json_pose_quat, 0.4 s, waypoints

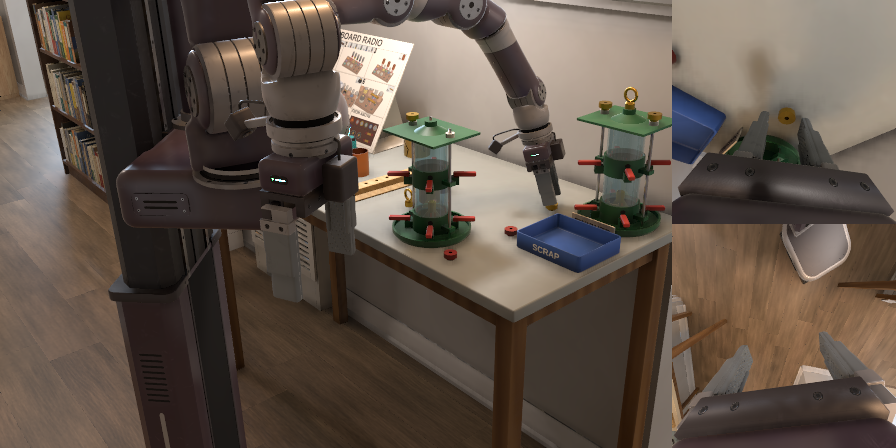R 191 -393 331, 0 0 -100, 34 94 0, 94. L 505 491 35, 27 -6 -96, 23 97 0, 42. Base. Camera 345 -1055 686, -18 89 -42, 98 17 -6
{"right": {"position": [0.191, -0.393, 0.331], "rotation": [0.001, 0.175, 0.985, 0.002], "gripper": 0.094}, "left": {"position": [0.505, 0.491, 0.035], "rotation": [0.137, 0.116, 0.984, -0.016], "gripper": 0.042}, "base": [0.000, 0.000, 0.000]}

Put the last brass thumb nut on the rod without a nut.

{"left": {"position": [0.505, 0.494, 0.025], "rotation": [0.141, 0.120, 0.983, -0.017]}}
